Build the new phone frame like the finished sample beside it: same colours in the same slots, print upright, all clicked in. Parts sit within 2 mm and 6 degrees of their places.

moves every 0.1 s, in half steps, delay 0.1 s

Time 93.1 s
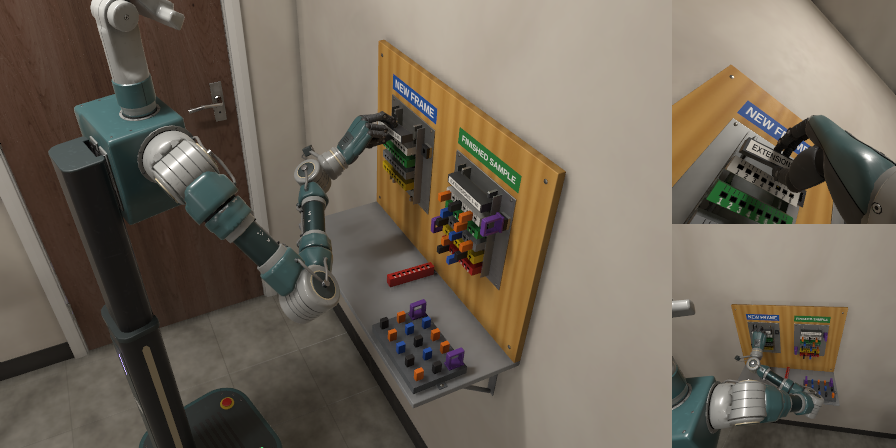C538 R529683567591516538514401506016t514529624i525558626m507561626r490542556l478541551e480719466

R499498502509500502500t503512497
R503498503517500504500
R505498505515500503500
R505498505508500500500
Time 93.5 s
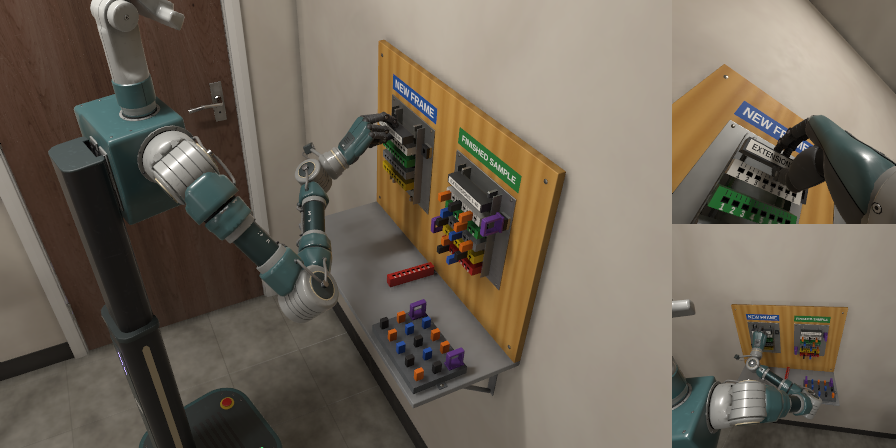C538 R530683568591514539516401499016t515529625i525559626m507561626r490542556l478541551e479721468

R505498503
R503498503
R503498503
R503498503
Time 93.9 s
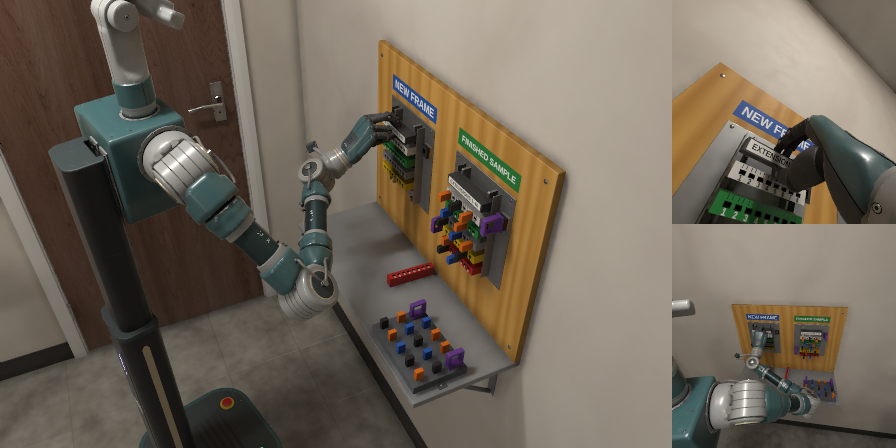C538 R531683569591514540516401497016t515529625i525559626m507561626r490542556l478541551e479722469

R503500503
R503500503
hold
R500500502
